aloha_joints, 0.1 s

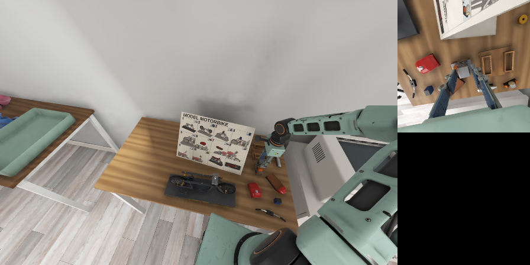R joints 36 55 43 109 -58 42 -62, 494 -19 103, 0 0 -100, 97 25 0, 41. Torso joints 451. Base. Camera -8 165 804, 60 25 -76, 38 -92 0
[0.632, 0.959, 0.759, 1.899, -1.012, 0.728, -1.079, 0.30, 0.451, 0.000, 0.000, 0.000]

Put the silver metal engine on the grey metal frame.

[0.631, 0.967, 0.758, 1.890, -1.009, 0.733, -1.085, 0.12, 0.451, 0.000, 0.000, 0.000]
